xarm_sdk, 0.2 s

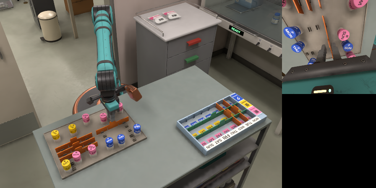R 590 -313 964, 0 0 -100, -99 12 0, 20. Base. Camera 1381 -733 1869, -60 46 -65, 62 79 -2
arm.set_servo_cartesian([590.4, -313.0, 964.0, 179.8, 0.0, -96.9])
arm.set_gripper_position(154)
base.move(0.0, 0.0, 0.0)

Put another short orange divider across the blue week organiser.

arm.set_servo_cartesian([590.6, -311.2, 964.6, 179.8, 0.0, -96.9])
base.move(0.1, 0.0, 0.0)
